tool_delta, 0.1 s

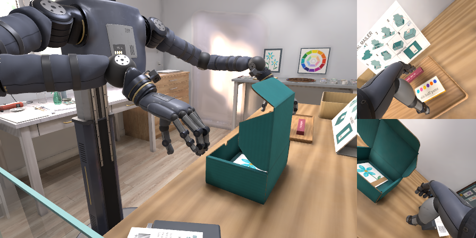R 13 201 442, 23 97 -11, 87 -26 -43, 67, tips 15 6 125, 21 88 126, 4 88 125, -12 88 122, -27 90 109. L 425 252 918, 3 100 -2, -81 4 59, 96, tips 15 14 122, 21 -107 124, 4 -108 124, -12 -109 121, -28 -106 101. Base. Camera 1195, 0 29 96, 100 2 0

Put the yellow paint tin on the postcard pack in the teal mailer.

R500500500500500500499t500500499i500499500m500499500r500500500l500501500 L500500505t500492503i500509502m500508501r500508501l500507504 B500500500
